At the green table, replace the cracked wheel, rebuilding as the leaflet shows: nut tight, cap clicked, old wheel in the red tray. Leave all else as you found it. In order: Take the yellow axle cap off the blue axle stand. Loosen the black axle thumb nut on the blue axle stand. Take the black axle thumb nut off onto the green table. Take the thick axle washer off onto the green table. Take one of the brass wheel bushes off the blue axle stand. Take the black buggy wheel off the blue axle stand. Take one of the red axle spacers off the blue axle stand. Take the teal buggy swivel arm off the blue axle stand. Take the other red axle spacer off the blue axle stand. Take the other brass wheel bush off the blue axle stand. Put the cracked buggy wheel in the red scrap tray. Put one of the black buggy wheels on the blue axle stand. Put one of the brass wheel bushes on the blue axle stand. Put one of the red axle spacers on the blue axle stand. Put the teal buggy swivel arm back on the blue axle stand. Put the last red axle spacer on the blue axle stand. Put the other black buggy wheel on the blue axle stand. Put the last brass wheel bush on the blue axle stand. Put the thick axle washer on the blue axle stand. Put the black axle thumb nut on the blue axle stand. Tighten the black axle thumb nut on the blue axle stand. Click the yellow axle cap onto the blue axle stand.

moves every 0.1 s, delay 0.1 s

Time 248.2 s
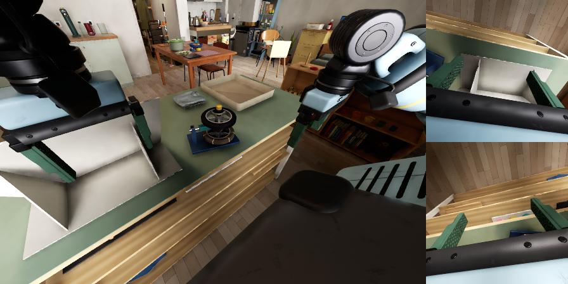C544 R562566322500600500419500441110e628545302 L458550288500600501419500441110e406508232

hold
L495495496
L488488491
L481481486
L477475483
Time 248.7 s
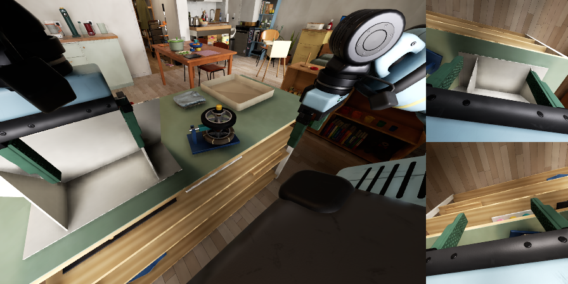C544 R562566322500600500419500441110e628545302 L454546286500600501419500441110e405507229

L478477484
L484485488
L491491493
hold
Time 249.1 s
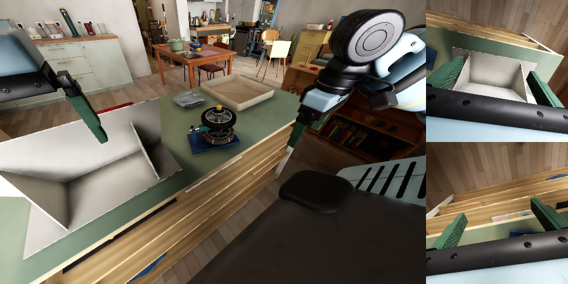C544 R562566322500600500419500441110e628546302 L446538280500600501419501441110e400505222

hold
hold
L500500500 B501498504
B503491515
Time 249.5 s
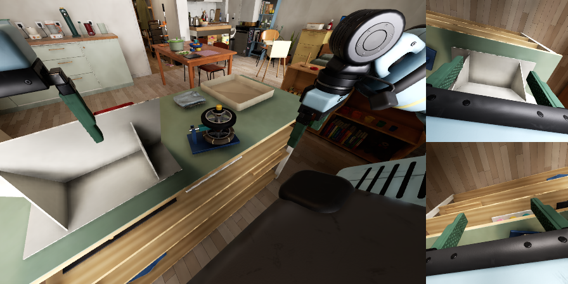C544 R562566322500600500419500441110e628546302 L446537279500600501419500441110e399505221

B505483528
B508477539
B510472546
B510470550
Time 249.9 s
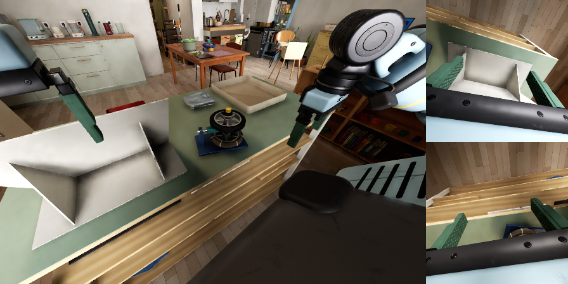C544 R562566322500600500419500441110e628546299 L446537279500600501419500441110e399505222

B510472548
B508476541
B506482530
B503490517
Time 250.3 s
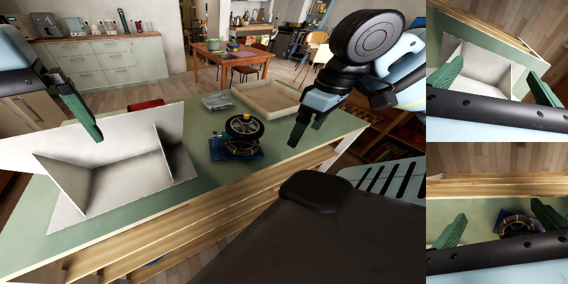C544 R562567322500600500419500441110e628545300 L446537279500600500419500441110e399505221

hold
hold
hold
hold
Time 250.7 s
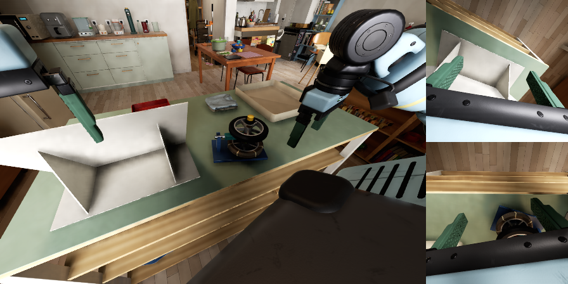C544 R562566322500600500419500441110e628546303 L446537279500600501419501441110e400505221

hold
hold
hold
L493495508499491499500
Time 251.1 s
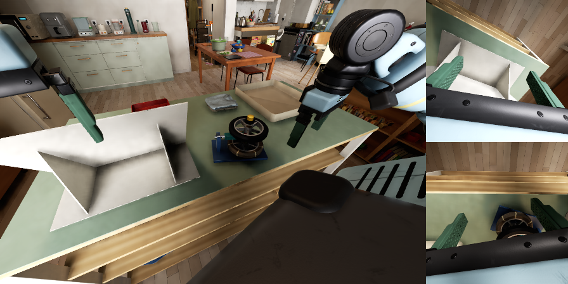C544 R562566322500600500419500441110e628545302 L446537279500600501419500441110e399505221

L487490517498481498500
L483488521497472498500
L482487522497466497500
L483487522498463496500
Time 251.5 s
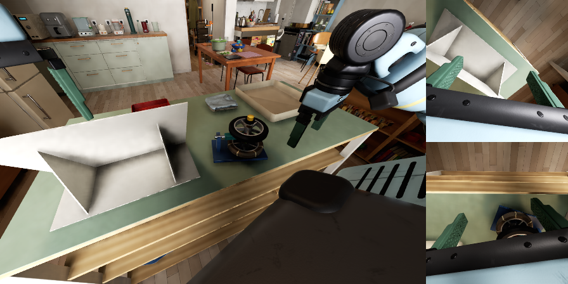C544 R562566322500600500419500441110e628545302 L440533287504600498443500418110e402503223

L485488521499462496500e510493505
L485489520499462496500e510492504
L486489520500462495500
L486490520501462495500
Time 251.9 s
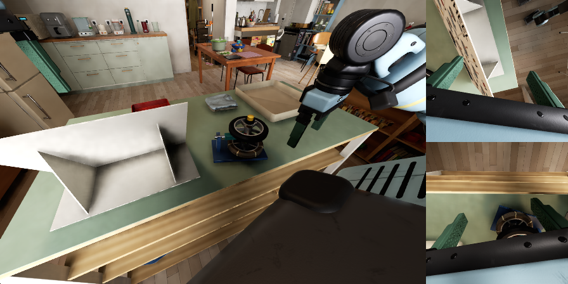C544 R562566322500600500419500441110e628546302 L433528296512599500498500400110e406501226

L486490520501463496500
L485489521502462496500
L485488521503462496500
L483488522503462496500
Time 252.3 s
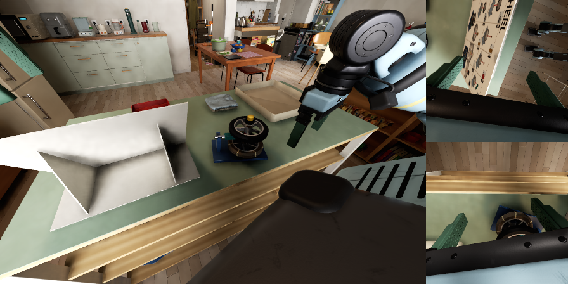C544 R562566322500600500419500441110e628546302 L427523305517598510554500416110e410500229

L482488523504463497500
L481487525504464498500
L481487525504467498500
L483489521503475499500
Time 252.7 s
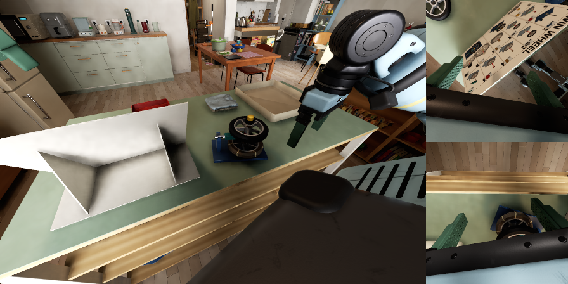C544 R562566322500600500419500441110e628546302 L419517316512596524590499457110e416498232

L488492515502485500500
L494496507501493501500
L498499502501498501500
hold
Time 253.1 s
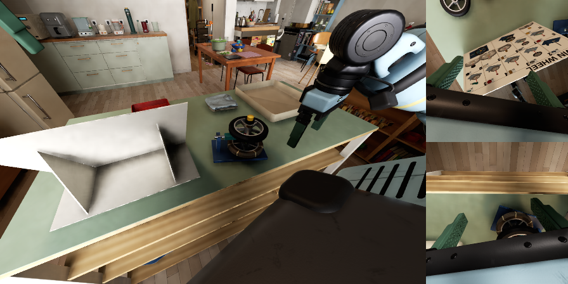C544 R562566322500600500419500441110e628545302 L414514321507596528597500477110e425499239

hold
R491497509
R482494518500500500460
R473491526500500500460
